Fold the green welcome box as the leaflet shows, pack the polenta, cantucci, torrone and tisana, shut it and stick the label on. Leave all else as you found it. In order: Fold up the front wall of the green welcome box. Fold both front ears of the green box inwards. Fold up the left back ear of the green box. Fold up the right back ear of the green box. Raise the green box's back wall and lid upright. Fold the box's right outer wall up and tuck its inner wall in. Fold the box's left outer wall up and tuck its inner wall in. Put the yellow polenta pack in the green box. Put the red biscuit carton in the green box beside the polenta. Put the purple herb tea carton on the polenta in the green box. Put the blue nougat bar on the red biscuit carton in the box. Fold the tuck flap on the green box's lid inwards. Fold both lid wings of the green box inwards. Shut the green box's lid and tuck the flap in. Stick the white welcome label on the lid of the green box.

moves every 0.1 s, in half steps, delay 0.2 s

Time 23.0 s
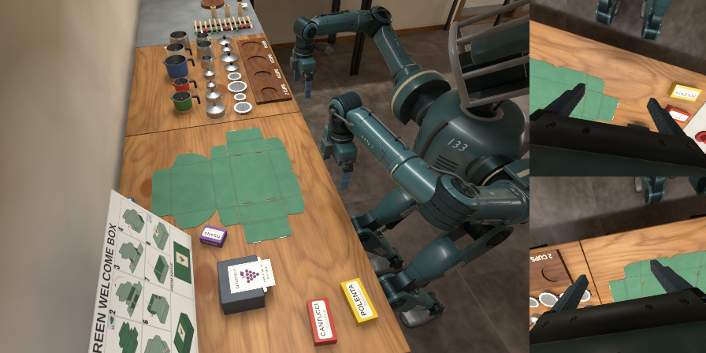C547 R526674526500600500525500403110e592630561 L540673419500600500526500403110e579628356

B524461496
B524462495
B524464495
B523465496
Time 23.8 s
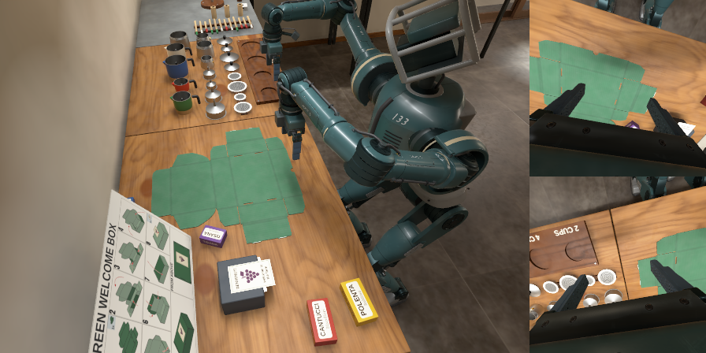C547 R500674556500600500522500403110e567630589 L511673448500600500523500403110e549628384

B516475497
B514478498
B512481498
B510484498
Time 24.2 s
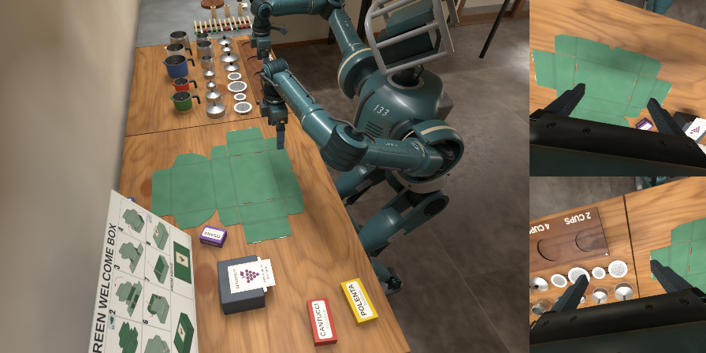C547 R491674567500600500521500402110e558630599 L501673459500600500522500403110e538628395

B509487498
B507489499
B505493499
B502496500
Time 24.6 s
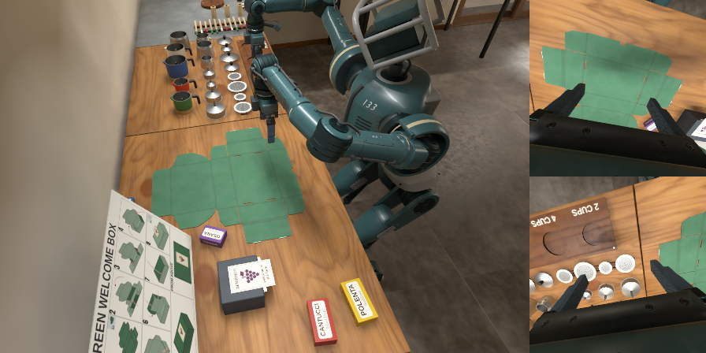C547 R485674574500600500521500402110e552630606 L494673466500600500522500402110e531628401

hold
hold
hold
hold
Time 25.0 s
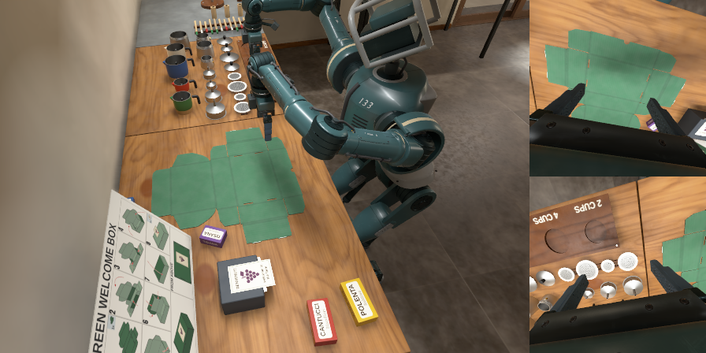C547 R483674576500600500521500402110e550630608 L493673468500600500522500402110e529628403

R500500500500500500460 L490518503508482494460
R500500500500500500460 L480538505515462490460
R500500500500500500460 L472550507519452488460
R500500500500500500460 L471550510521448487460
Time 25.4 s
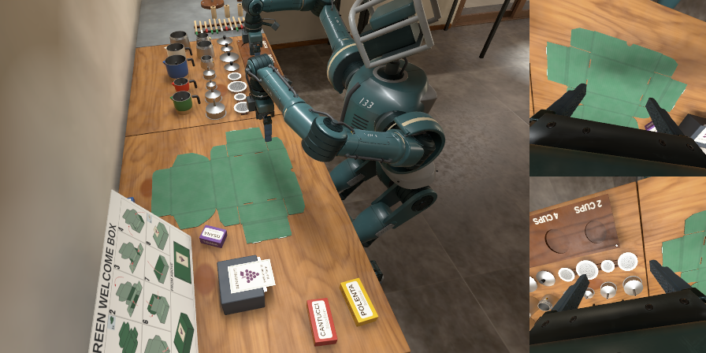C547 R484674576500600500521500402103e551630608 L492676468503600504531503405101e529630403

R500500500500500500460 L471552510522448487460
L471552510522448487460e496538479
L469552509522448487460e497536481
L469550509522448487460
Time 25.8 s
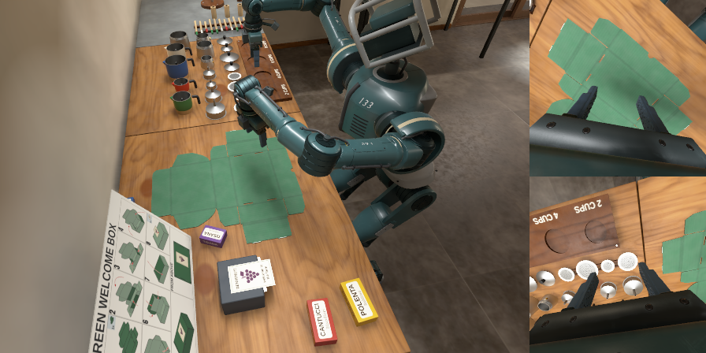C547 R484674576500600500521500402067e551630608 L485687470508597522565512425065e527639399

L469552509522448487460
L469550509522448487460
L467548510522448487466
L466550508522448487500
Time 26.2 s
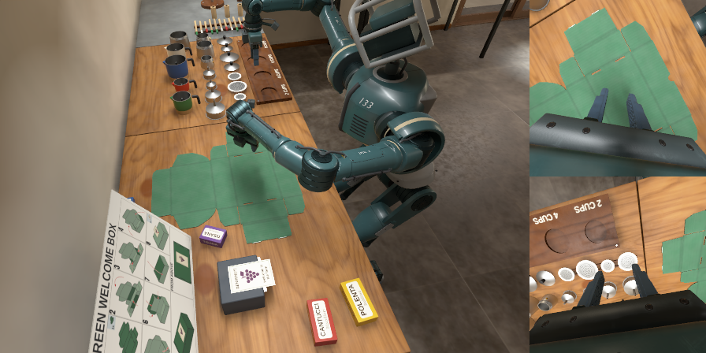C547 R484674576500600500521500402049e551630608 L478699472505591540590513458029e526647395

L465550506522448487500e505532484
L465548506520448486500e506532486
L470542506519454488500e505530488
L476536505515464490500
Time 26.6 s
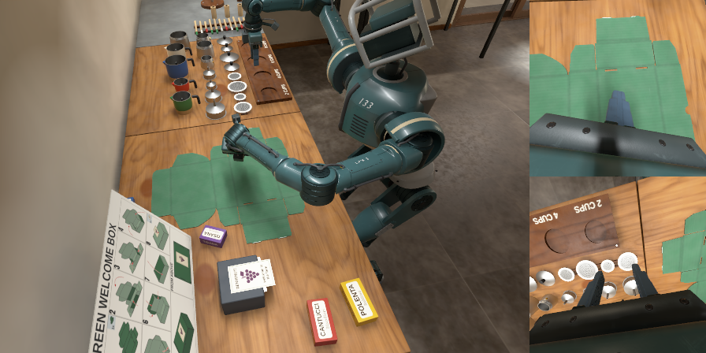C547 R484674576500600500521500402049e551630608 L471709473495583555600507498000e527656391

L487520500508480494500
L496504500
L500500500
hold
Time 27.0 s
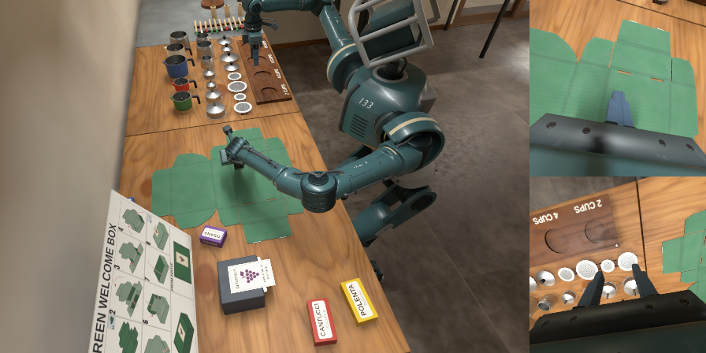C547 R484674576500600500521500402049e551630608 L467715474488579560598499521000e527661390

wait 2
R498502501498502501500
R497502504499504503500
R496502504498506505500
R496502504496508506500e509506504
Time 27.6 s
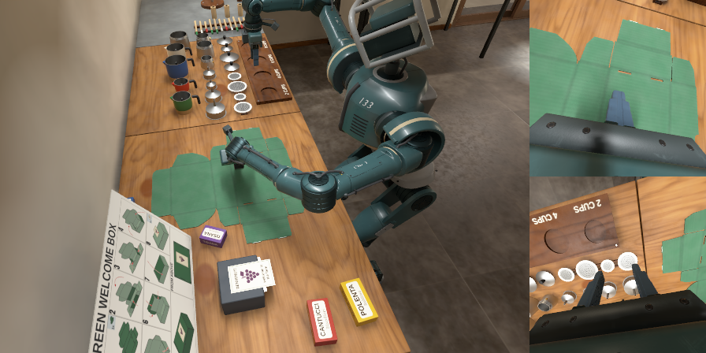C547 R483674576500600499520499402049e551630608 L467715474488579560598500520000e527661390

R495504507496512506500
R493506508496514509500
R490508507494514510500e513512509
R487508506495516512500e515510508
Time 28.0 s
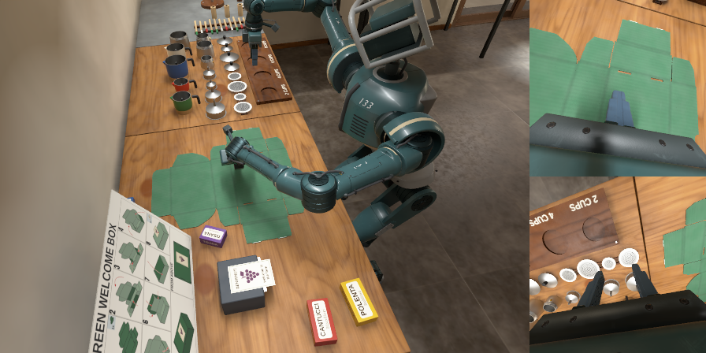C547 R482674577495600497512498401049e552632609 L467715474488579560598500520000e527661390

R487506504493516513500e512518510
R486508503491518513500e513524512
R483510502489520514500e513526512
R479510499487520515500e513530512
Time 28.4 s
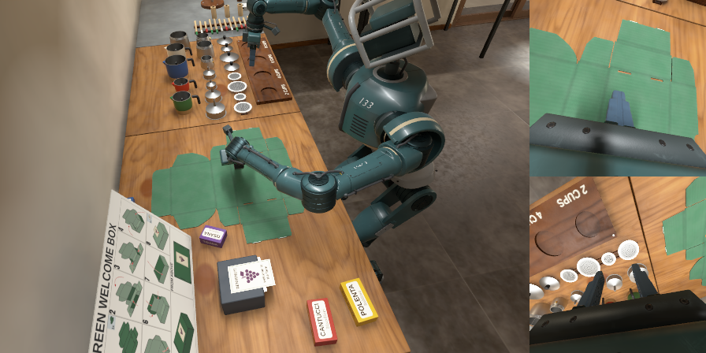C547 R480676578487599494503494400049e555635611 L467715474488579560598500520000e527661390

R478510496486520516500e510532511
R475510490484520517500e507534510
R470506486484520517500e502532508
R470504479481518516500e499534507
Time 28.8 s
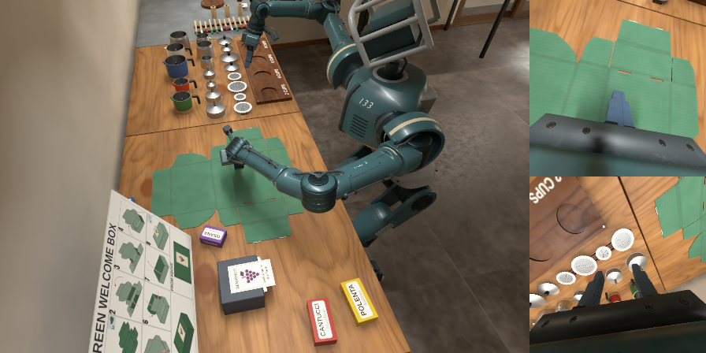C547 R475678578473595486487482402049e557642614 L467716474488579560598500520000e527661390

R469504473479518517500e496538506
R465500466478518518500e493534504
R462494456476516519500e488538504
R462490450476514519500e482536500
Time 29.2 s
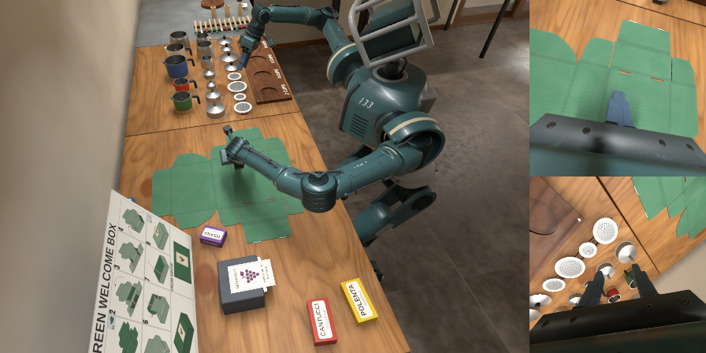C547 R468679573458588478476466409049e557649615 L467715474488579560598500520000e527661390

R457486441475512521500e475530499
R447490430478512527500e470532495
R436496429484510535500e464532491
R439508437494506537500
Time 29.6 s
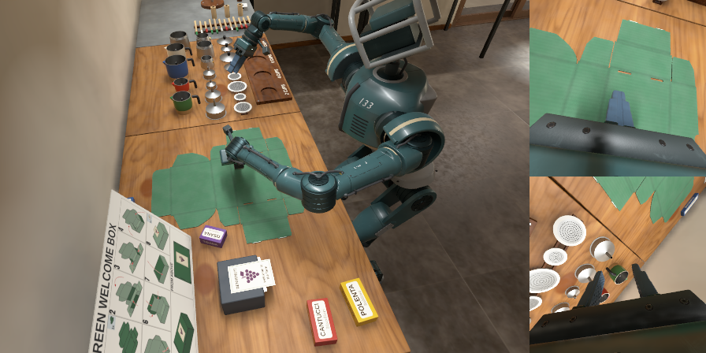C547 R459677561443576468474446420049e553657615 L467715474488579560598500520000e527661390

R450512440499500538500
R463510436502494539500
R478506424500488540500e481514494
R493504410497480539500e481500494
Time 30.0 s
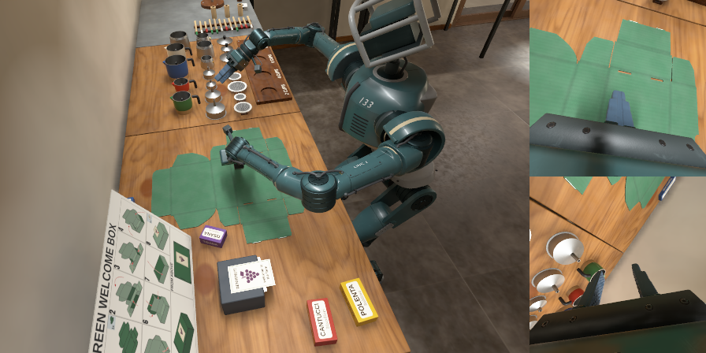C547 R447679547424556466488437423049e545665613 L467716474488579560598500520000e527661390

R510498399495472538500e479506490
R529498389493466535500e479518488
R548498382492460533500e478520487
R565490376496452536500e477524485
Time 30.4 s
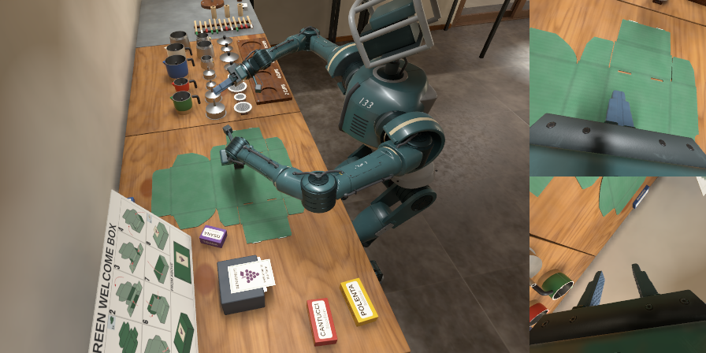C547 R447679527418531452519436426049e541668611 L467715474488579560598500520000e527661390

R582478369500444545500e470522479
R601464362507434559500e463524476
R617452363515428580500e455524469
R635448372519426600500
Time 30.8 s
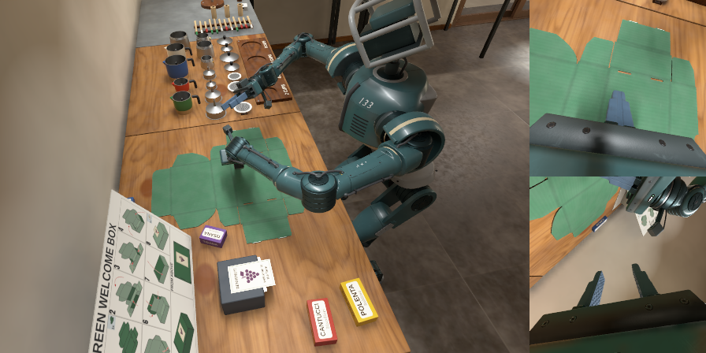C547 R460677503433511427556443440049e535673607 L467715474488579560598500520000e527661390

R650458385521424613500
R655480407517426619500
R651506431513428621500
R642530453510430618500
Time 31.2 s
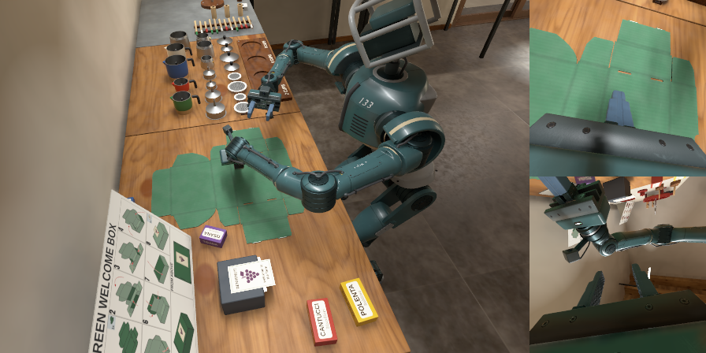C547 R493666473490492401598518489049e524676599 L467715474488579560598500520000e527661390

R627550472508430614500
R608568488508430610500
R584580503508430601500
R559586515510430596500
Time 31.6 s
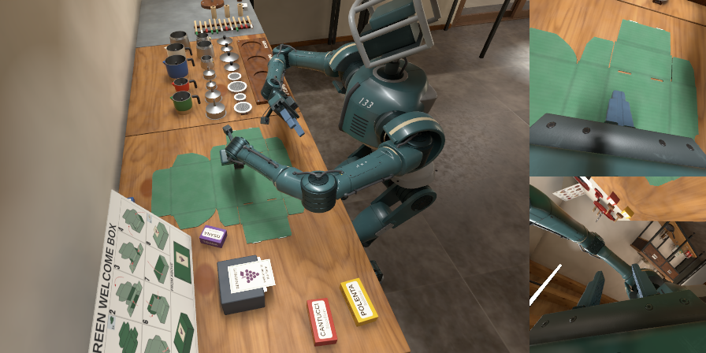C547 R523674464542514410543584533049e512676588 L467715474488579560598500520000e527661390

R535584525509434589500
R514580529510436582500
R496574531513438576500
R480566532516442568500
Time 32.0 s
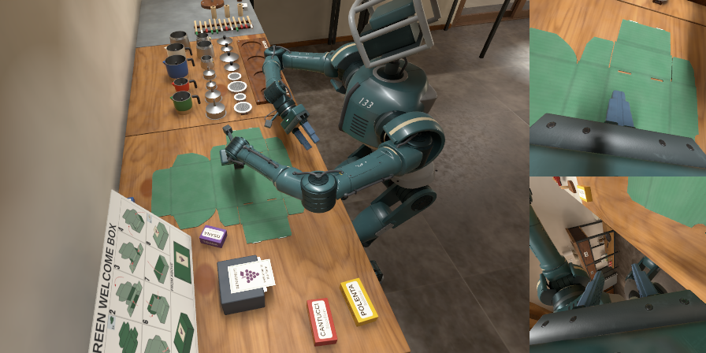C547 R534693467557556439460583539049e504671576 L467715474488579560598500520000e527661390

R470554533517446561500
R462542530517450556500
R457532526517456552500
R455522522516462546500e490476467
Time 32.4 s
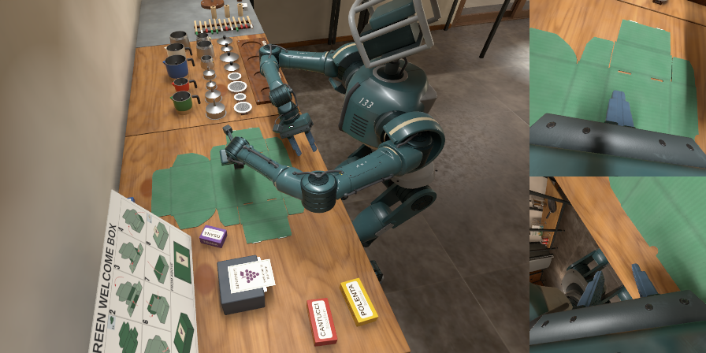C547 R529706474540586469413547518049e499665566 L467715474488579560598500520000e527661390

R457514521517466538500e492482470
R460508518517470534500e493486472
R464504513514476529500
R471502510512480523500
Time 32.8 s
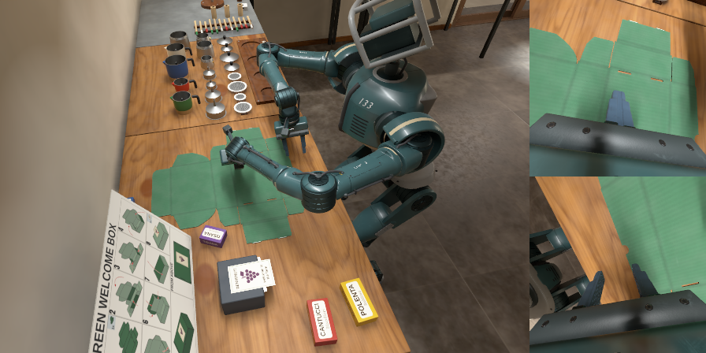C547 R520711479516598489401515494049e496659559 L467715474488579560598500520000e527661390

R477500507509484518500
R483498506506490513500
R491498504504496507500
R498500501502498504500
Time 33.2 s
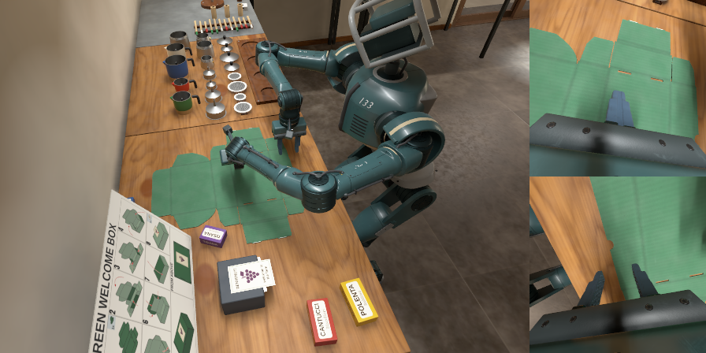C547 R514711481500600498402500481049e496656555 L467715474488579560598500520000e527661390

hold
R500500500
hold
R500502500 L500502500
R499524498 L499520498501498502500
R499554498 L497542499
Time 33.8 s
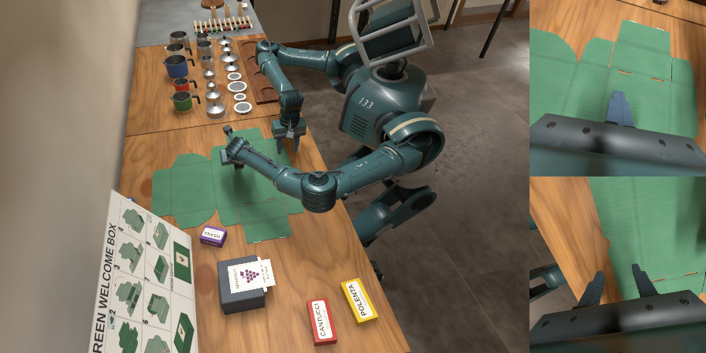C547 R513711482498600500402498479049e496655554 L467715474488579560598500520000e527661390

R499564498 L497546499
R500556500 L498536501
R500542500 L500530500
R500526500 L500528500
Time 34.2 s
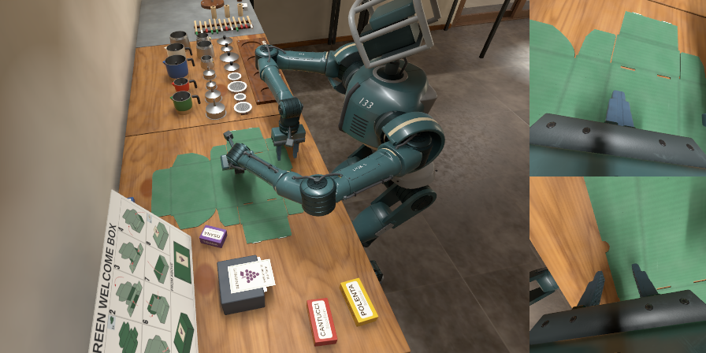C547 R513720481498600500402498479049e495660554 L466722474487579560598500521000e527665390

R498514501499500498500 L502532499
hold
hold
R497508499499500503500 L502536499
